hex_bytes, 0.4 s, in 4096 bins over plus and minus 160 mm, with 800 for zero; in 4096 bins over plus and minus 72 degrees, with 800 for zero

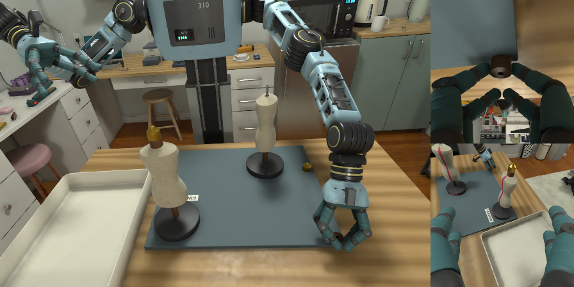R -351 165 552, 74 52 -43, -43 -13 -89, 112, tips 19 -66 131, 19 66 131, -19 66 131, -19 -66 131. L 222 485 308, -13 85 -51, 97 0 -24, 21, tips 19 16 131, 19 -21 131, -19 -9 128, -19 9 128. Base. Camera 1322, -5 56 82, 100 9 0

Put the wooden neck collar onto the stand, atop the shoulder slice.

8028018048008008000008008008008008008008008008008008008007C66E14C5846801884F348007D07EB80084F7D88008487D38007C67E5800800800
